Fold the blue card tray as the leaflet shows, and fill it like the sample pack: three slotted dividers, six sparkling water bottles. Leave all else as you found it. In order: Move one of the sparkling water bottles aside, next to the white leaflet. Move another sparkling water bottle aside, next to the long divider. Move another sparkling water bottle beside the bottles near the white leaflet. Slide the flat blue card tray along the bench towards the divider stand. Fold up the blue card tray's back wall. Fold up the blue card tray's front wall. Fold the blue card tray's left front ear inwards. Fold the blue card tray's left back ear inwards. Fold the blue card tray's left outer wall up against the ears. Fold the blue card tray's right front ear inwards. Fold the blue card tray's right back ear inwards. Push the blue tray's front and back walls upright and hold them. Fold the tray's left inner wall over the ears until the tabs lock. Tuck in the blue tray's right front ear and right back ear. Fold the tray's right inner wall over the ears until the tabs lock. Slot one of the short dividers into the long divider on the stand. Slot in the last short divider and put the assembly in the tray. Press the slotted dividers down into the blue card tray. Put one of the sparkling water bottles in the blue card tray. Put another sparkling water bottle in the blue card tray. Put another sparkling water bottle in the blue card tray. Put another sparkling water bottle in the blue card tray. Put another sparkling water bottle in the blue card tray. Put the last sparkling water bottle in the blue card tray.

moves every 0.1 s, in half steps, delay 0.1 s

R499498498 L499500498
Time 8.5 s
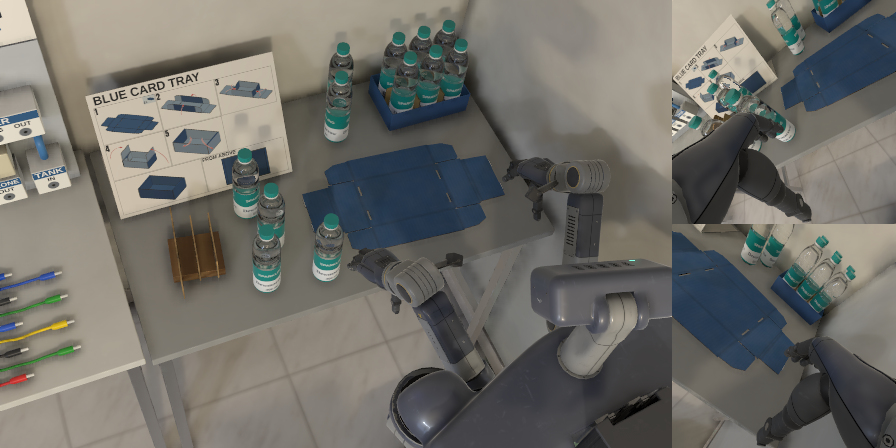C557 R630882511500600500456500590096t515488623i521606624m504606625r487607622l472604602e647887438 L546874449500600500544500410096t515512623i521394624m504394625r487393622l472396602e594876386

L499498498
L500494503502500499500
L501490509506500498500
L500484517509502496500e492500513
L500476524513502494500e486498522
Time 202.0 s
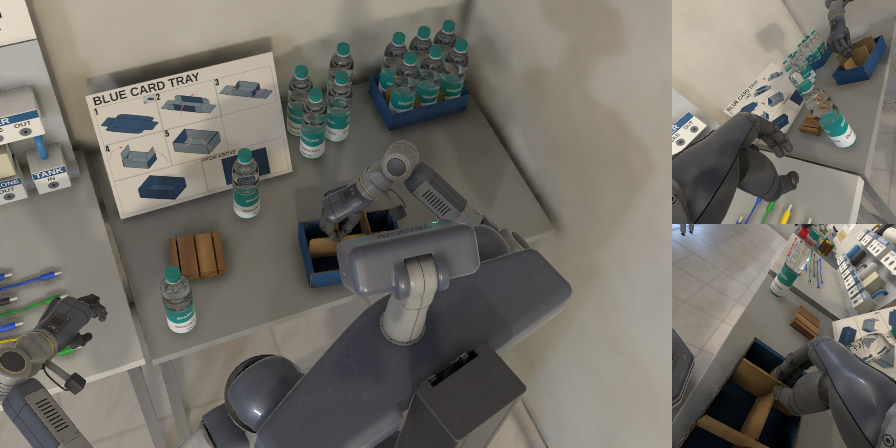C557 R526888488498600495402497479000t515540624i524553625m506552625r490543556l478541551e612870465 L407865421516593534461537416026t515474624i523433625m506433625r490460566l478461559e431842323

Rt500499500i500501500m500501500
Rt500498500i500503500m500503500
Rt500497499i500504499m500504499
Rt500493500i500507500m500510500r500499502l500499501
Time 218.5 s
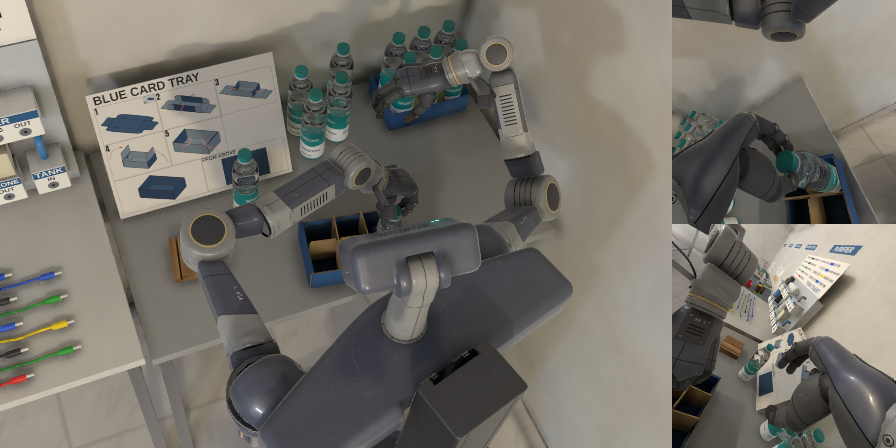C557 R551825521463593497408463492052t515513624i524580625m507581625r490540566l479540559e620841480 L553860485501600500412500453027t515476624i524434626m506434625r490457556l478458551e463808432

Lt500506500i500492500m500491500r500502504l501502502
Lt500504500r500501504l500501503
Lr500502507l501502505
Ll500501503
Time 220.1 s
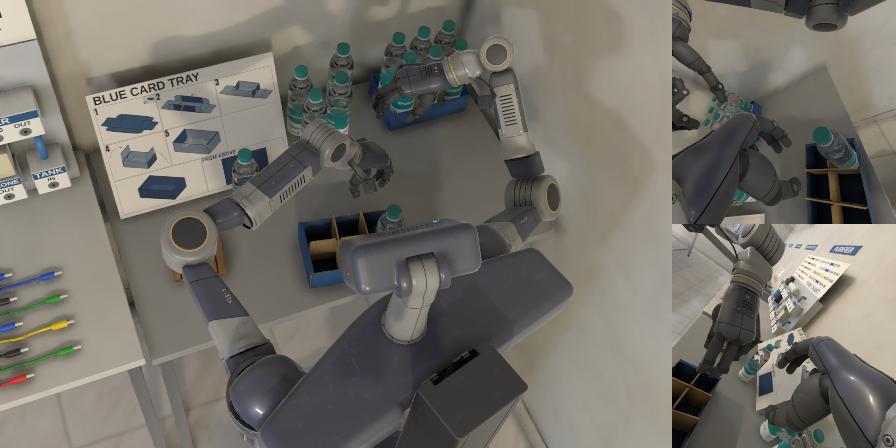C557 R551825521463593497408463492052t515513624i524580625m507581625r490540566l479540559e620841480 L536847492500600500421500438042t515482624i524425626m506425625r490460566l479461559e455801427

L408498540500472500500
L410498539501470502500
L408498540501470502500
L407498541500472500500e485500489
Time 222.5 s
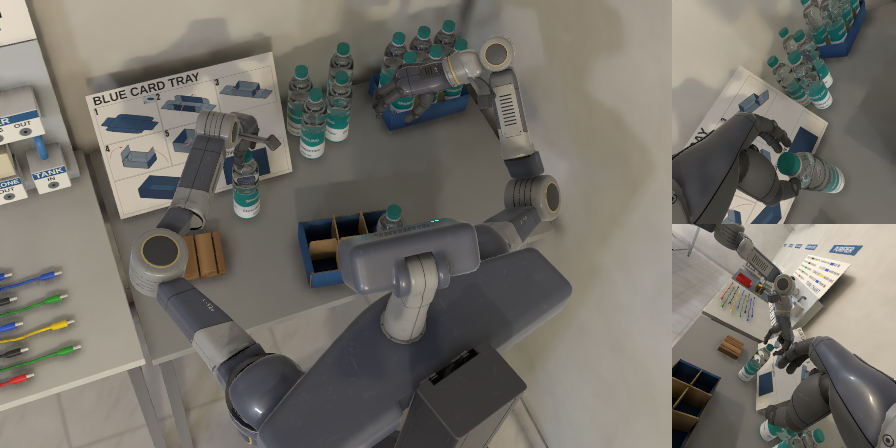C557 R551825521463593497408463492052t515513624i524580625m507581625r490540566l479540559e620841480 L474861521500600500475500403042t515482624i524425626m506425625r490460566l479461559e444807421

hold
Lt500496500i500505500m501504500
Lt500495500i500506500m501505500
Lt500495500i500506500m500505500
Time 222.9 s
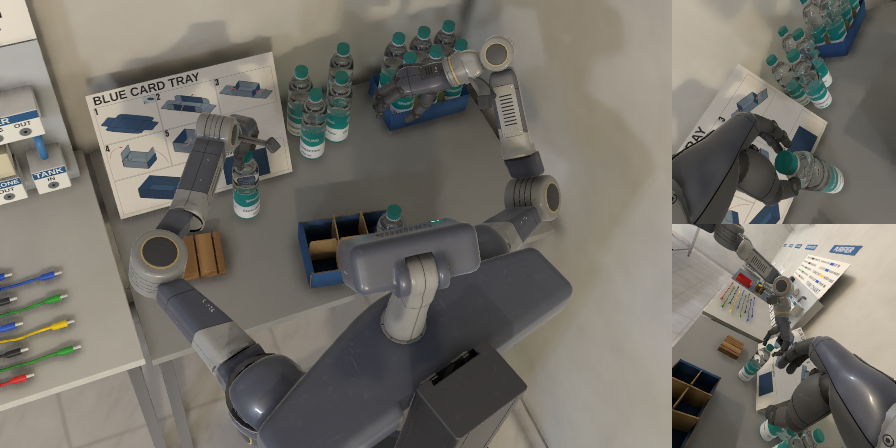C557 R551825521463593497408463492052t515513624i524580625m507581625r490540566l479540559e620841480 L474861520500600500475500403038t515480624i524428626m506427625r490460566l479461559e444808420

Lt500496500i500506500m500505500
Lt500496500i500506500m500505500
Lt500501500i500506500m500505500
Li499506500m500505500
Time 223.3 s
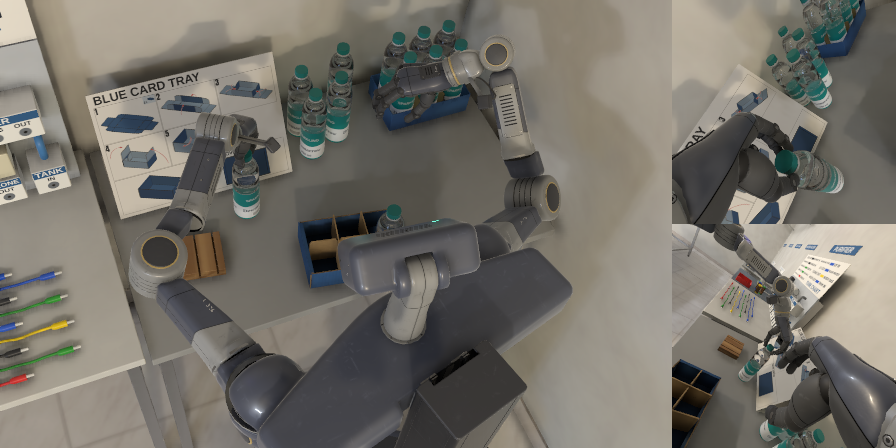C557 R551825521463593497408463492052t515513624i524580625m507581625r490540566l479540559e620841480 L474861520500600500475500403027t515476625i524435626m506433625r490460566l479461559e444808420

Li499501500m500505500
Lm500505500
Li500499499m500506500
Lt501493499i500505499m500502499
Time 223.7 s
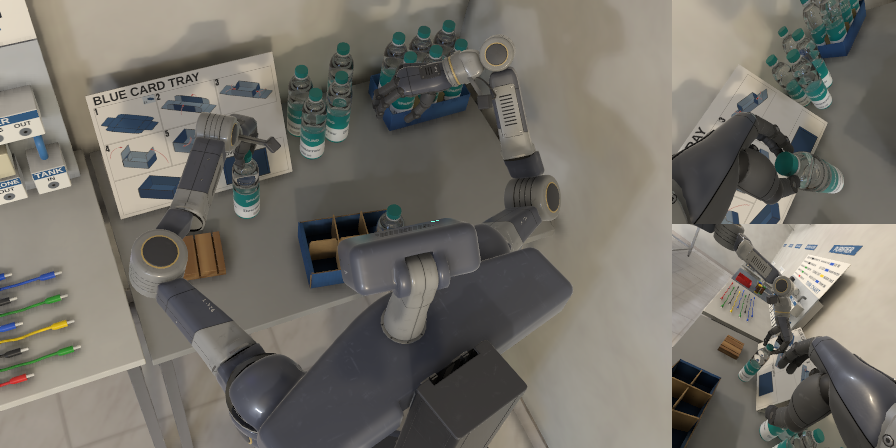C557 R551825521463593497408463492052t515513624i524580625m507581625r490540566l479540559e620841480 L475861521500600500475500403027t515479625i523436626m506438626r490460566l479461559e444808421

Lt501485497i499509498m499504497r500500498l500499498
Lt502478495i499511497m499507496r500500497l501500497
Lt501481495l501499497
Lt501486497i499509497m500506497r500500497l501499497
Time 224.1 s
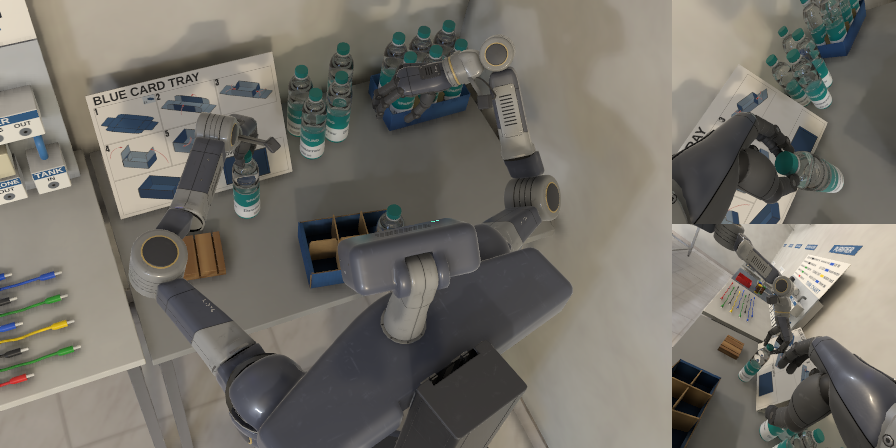C557 R551825521463593497408463492052t515513624i524580625m507581625r490540566l479540559e620841480 L474861520500600500475500403023t515476624i524438626m506439625r490459563l479461557e444808421

Lr500500497
Li498509497l500500498
Lm500506498r500500497l500500498
hold
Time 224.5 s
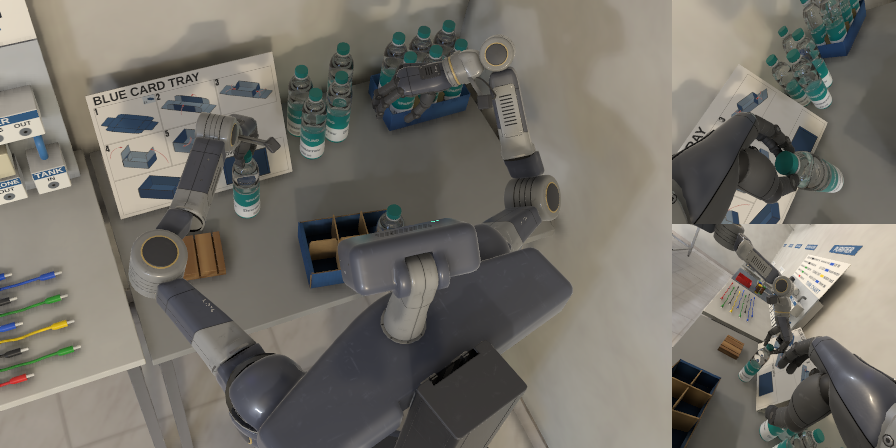C557 R551825521463593497408463492052t515513624i524580625m507581625r490540566l479540559e620841480 L474861520500600500475500403023t514476624i525438626m506439625r490460560l479460554e444808420

Lr500499497l500499498
L500496497
L500482497
L501464494r499499499l500499499
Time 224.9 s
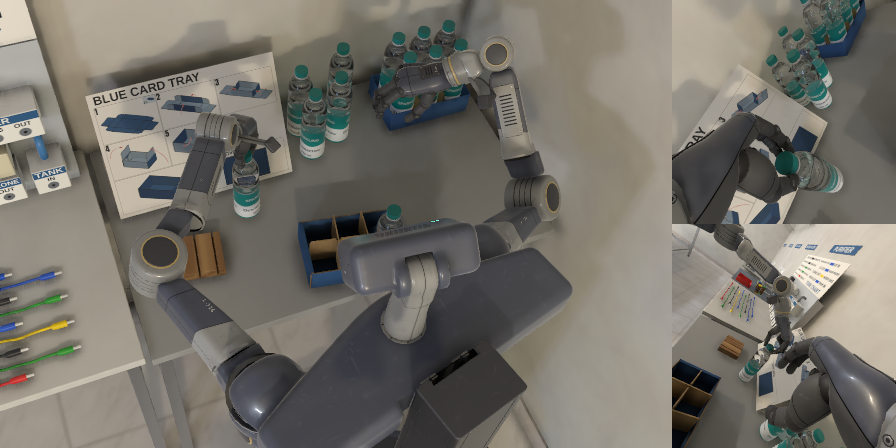C557 R551825521463593497408463492052t515513624i524580625m507581625r490540566l479540559e620841480 L475861520500600500475500403023t514477624i524438626m506439625r491459557l479459552e444808421

L513442481500504500500t502484496i498510497m500507497r499499499
L528428463500510500500t502481495i498511496m500508496
L543426450500514500500t502479494i497512496r500499499e492460481
L556434441500516500500e491458477
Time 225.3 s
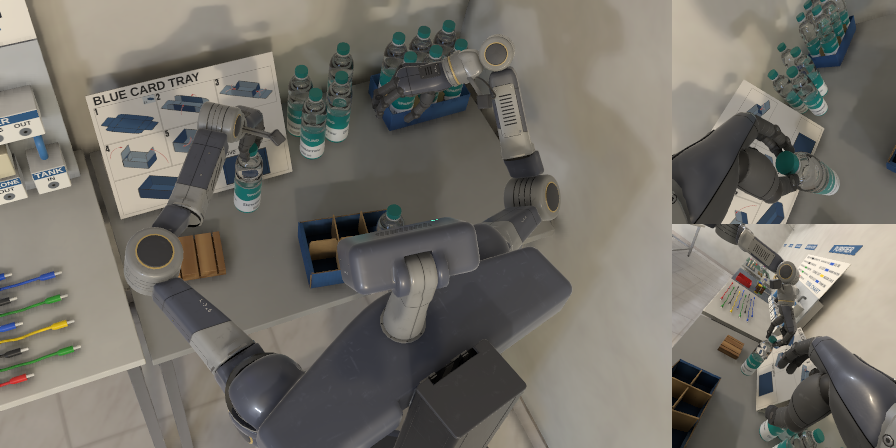C557 R551825521463593496408463492052t515513624i524580625m507581625r490540566l479540559e620841480 L479849516500600500470500405023t514476624i525438626m507439625r490458557l478458551e443803418

L567444438500518500500e496466483
L571454440500518500500t502480495e501470487
L580464443499518498500
L584474446499518498500e506500505
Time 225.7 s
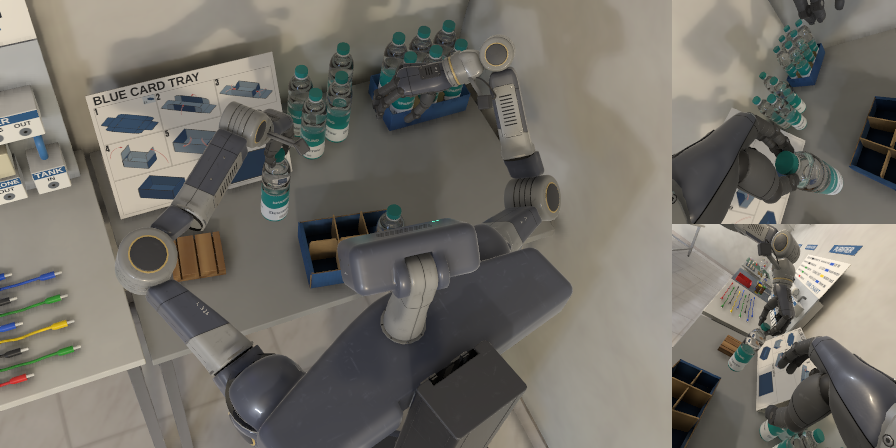C557 R551825521463593497408463492052t515513624i524580625m507581625r490540566l479540559e620841480 L494838503500600500457500410023t514476624i524438626m507439625r490457556l478458551e441794414

L588486448500518500500
L589496449500518500500
L592500450500518500500
L591502453499516498500e525518529
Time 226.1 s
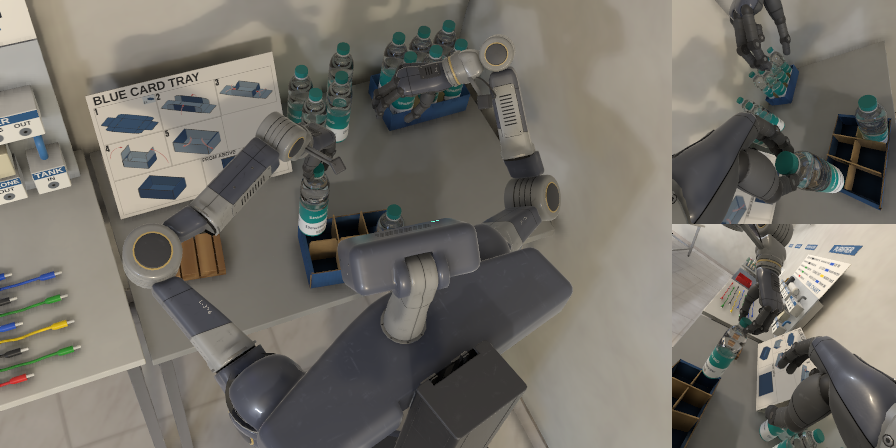C557 R551825521463593497408463492052t515513624i524580625m507581625r490540566l479540559e620841480 L514837493500600500445500416023t514476624i524438626m507439625r490457556l478458551e444793415

L586502456499516498500e528518529
L574502460500514500500e531502522
L556500468502512499500
L538498478502508499500
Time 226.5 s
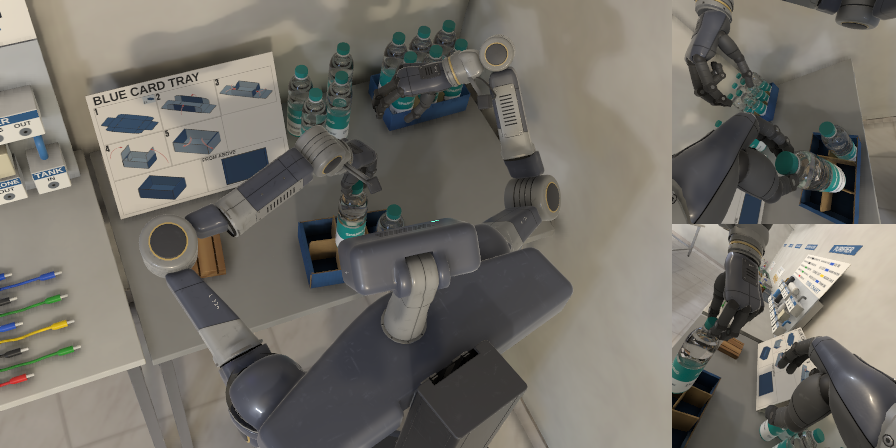C557 R551825521463593496408463492052t515513624i524580625m507581625r490540566l479540559e620841480 L533838484500600500436500423023t514476624i524438626m507439625r490457556l478458551e450795421

L518496487
hold
hold
hold
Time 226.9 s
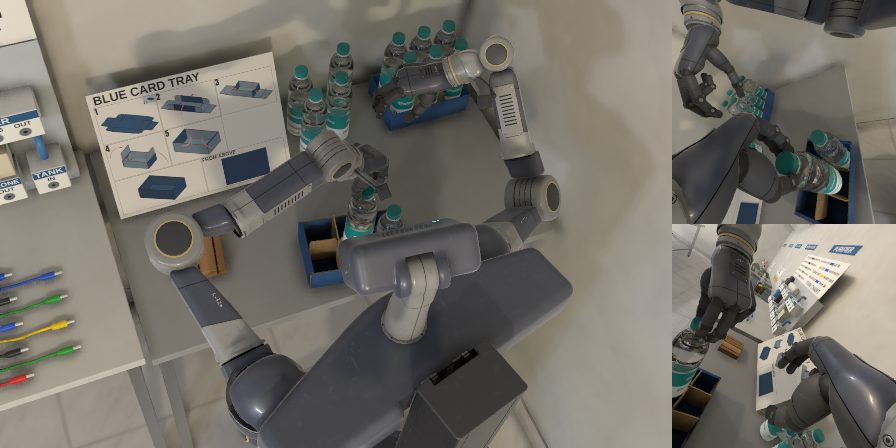C557 R551825521463593497408463492052t515513624i524580625m507581625r490540566l479540559e620841481 L536838482500600500434500425023t514476624i524438626m507439625r490457556l478458551e452795422

hold
L504508495
L505520494
L504528495
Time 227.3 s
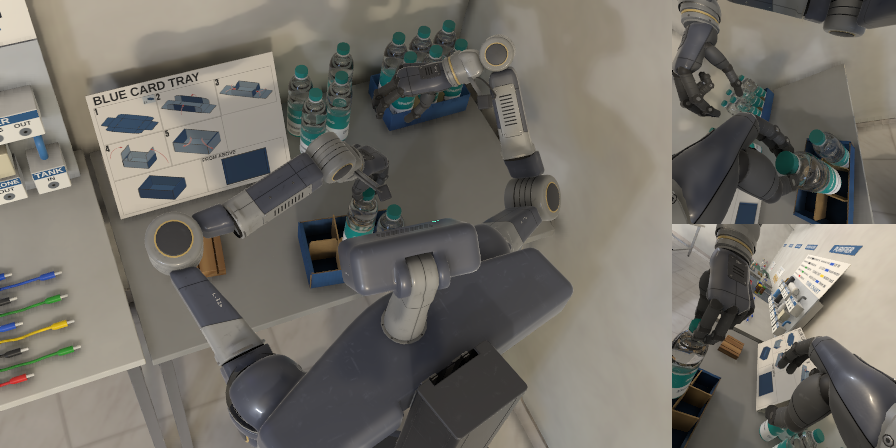C557 R551825521463593497408463492052t515513624i524580625m507581625r490540566l479540559e620841480 L537840482500600500434500425023t514476624i524438626m507439625r490457556l478458551e452796423

L500534497e498514504
L499544498e499518506
L496552501e497524507
L496552501e497526507
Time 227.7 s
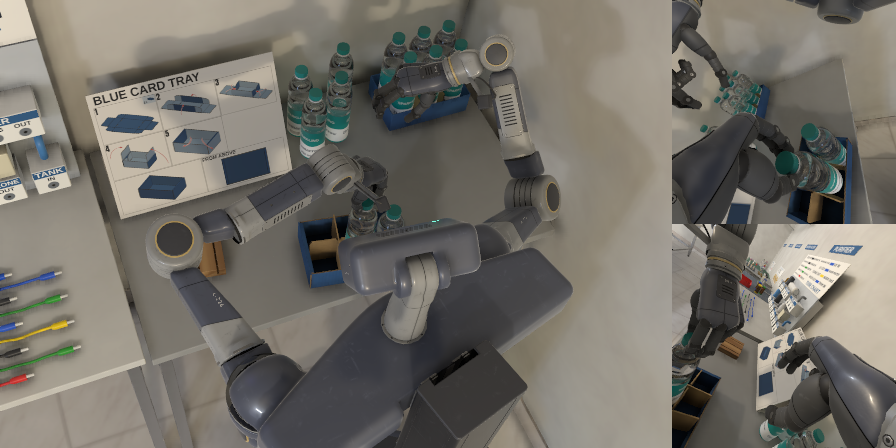C557 R551825521463593497408463492052t515513624i524580625m507581625r490540566l479540559e620841480 L537849482500600500434500425023t514476624i524438626m507439625r490457556l478458551e451799423

L497546500e499522506
L498534497e501518504
L499520496e500512503
L499508496e501506502
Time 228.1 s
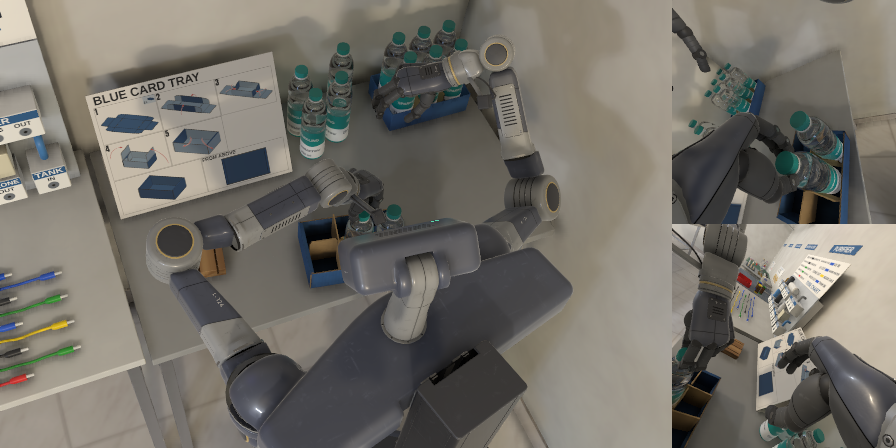C557 R551825521463593497408463492052t515513624i524580625m507581625r490540566l479540559e620841480 L536860483500600500434500425023t514476624i524438626m507439625r490457556l478458551e450804424

Le501504502
hold
hold
R489504508500508497500t500504500i500496500m500496500 L499498498t502485497i499510497m499506498
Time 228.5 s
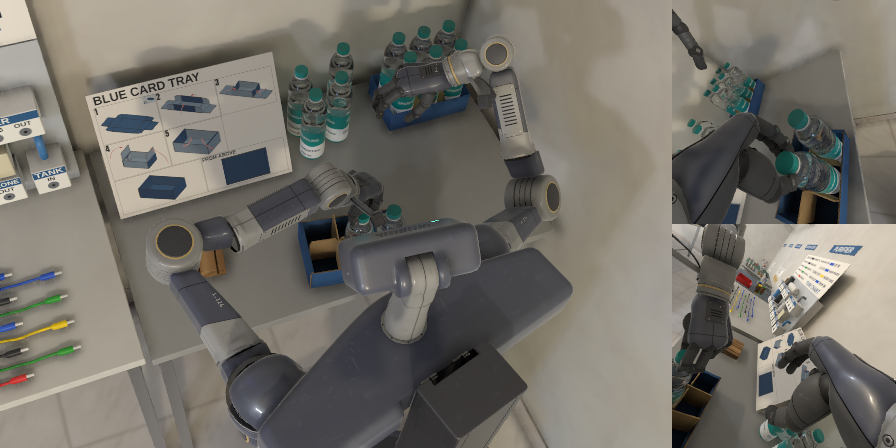C557 R551825521463593497408463492052t515513624i524580625m507581625r490540566l479540559e620841480 L536860483500600500434500425023t514476624i524438626m507439625r490457556l478458551e450805425

R478510521498516494500t500505500i500495500m500495500 Lt501495499i500503499m500502499
R465516534496522491500t500501500i500499500m500499500 Lt500501500i500499500m500499500
R455522547496528488500t500507500i499497500m500497500r500500499 L499496496t500502500i499498500m501498500
R451524552495532486500t500502500i500499500m500498500r500501500e482480520 L499484496t500503500i499497500m500497500
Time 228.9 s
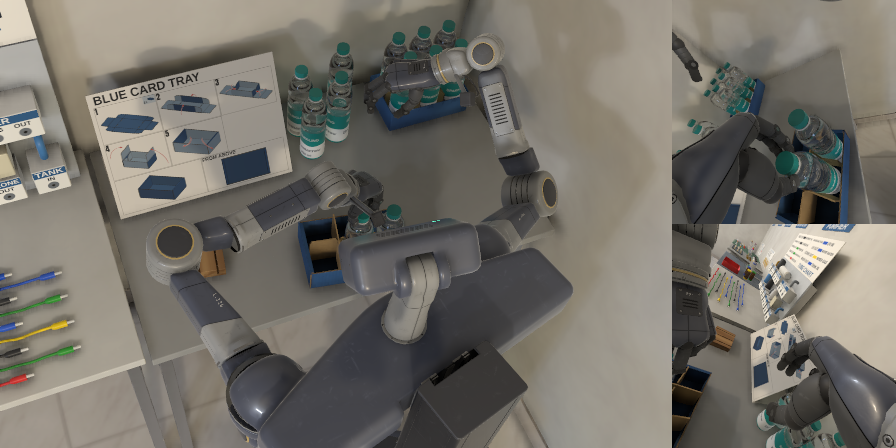C557 R545828528468595499405468505045t515517624i524577625m507577625r490540566l479540559e619840482 L536860483500600500434500425026t514478625i524437626m506437625r490457556l478458551e450805425

R451526552495534486500t501509499i499495500m500495499r500500499e481476521 L498468497t500504500i500496500m500496500
R451524552495534486500t500499500i500499500m499500500r500500501e475476523 L488450494500502500500t500507500i500489500m500487500r500500503l500502504
R449524553495534486500i500501500m500501500e465474527 L474442491t501503500r500501504l500501503
R449524553498534487500e462474527 L444464486500504500500t501500500m500493500r500503505l500502506
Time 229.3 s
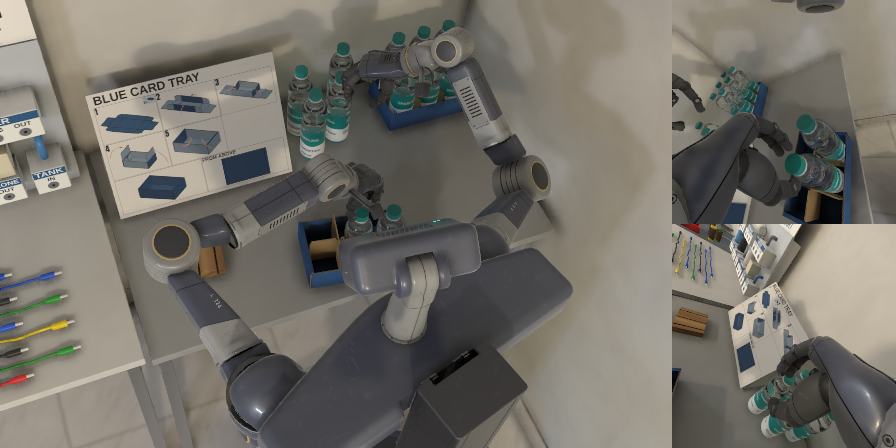C557 R535835540479598501407479531037t515522624i523574625m506574625r490540566l479540559e614835487 L535852483500600500434501425040t514483625i524429626m507428626r490458558l478460553e450802423

R449526553498532487500t500498500i500501500e458472527 L418492482500506500500r500502505
R448526554495532486500 L415510480500506500500t500498500m500501500r500500504l500500503
R448524554495534486500 L424514483498506501500r500499503l501500502e451520459
R451524552498534487500 L438516485498506501500r500500502
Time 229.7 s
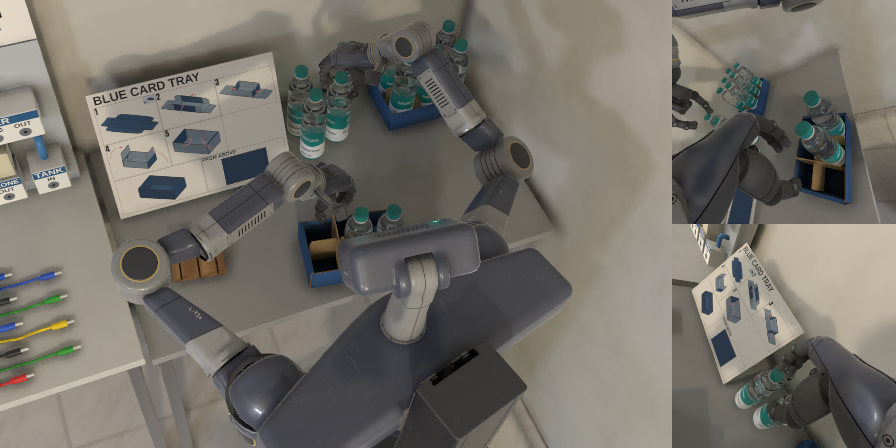C557 R523841553490599502416491553041t515519624i524575625m507575625r490540566l479540559e604829492 L518851479500600500431501428042t515482625i524425626m507424626r490459564l478461558e438804414

R455524551498532487500 L446520486500504500500
R463518541498526490500 L438524485500504500500r500501501l500500501
R472512527498518494500 L422528484500506500500e462530453
R486506512499510496500 L415530480500506500500r500500501
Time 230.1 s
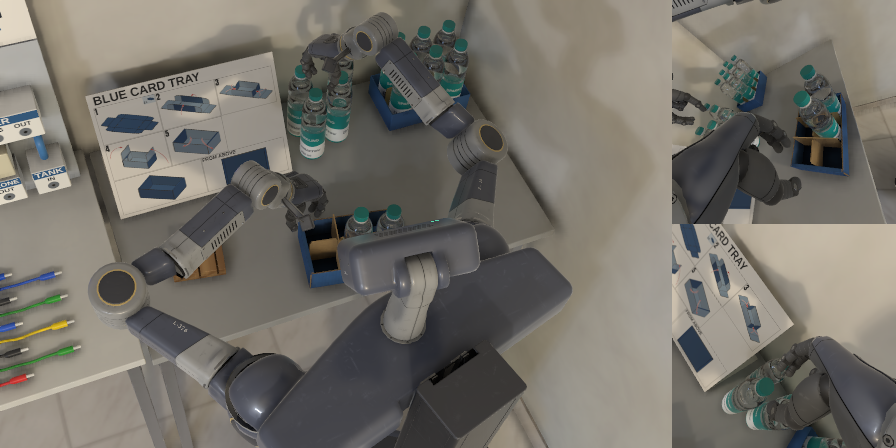C557 R515846563499600500429499570041t515519624i524575625m507575625r490540566l479540559e590823497 L504856476500600500428500431042t515482625i524425626m507425626r490460565l479461559e430809406

L412530479500506500500
L418528482500508500500
L430526484500506500500e478530459
L446520486500504503500
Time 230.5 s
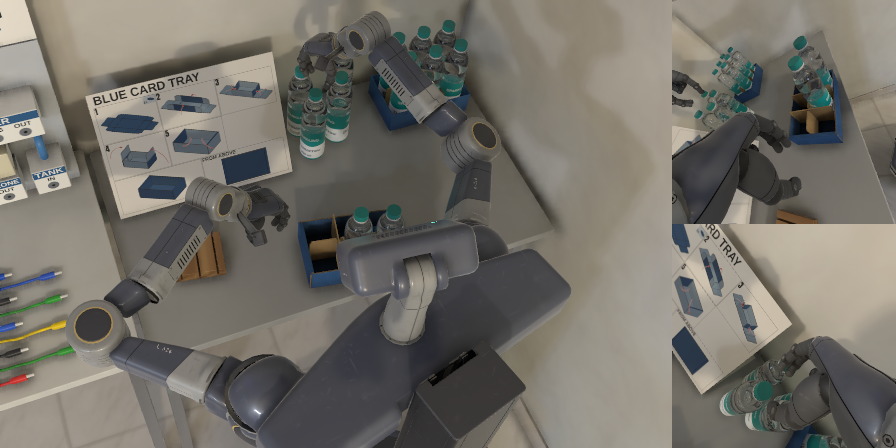C557 R514846564500600500431500572041t515519624i524575625m507575625r490540566l479540559e587822498 L485863472501600500424501435042t515482625i524425626m507425626r490460566l478461559e422818393

L463512492
L482506495500502500500
hold
hold
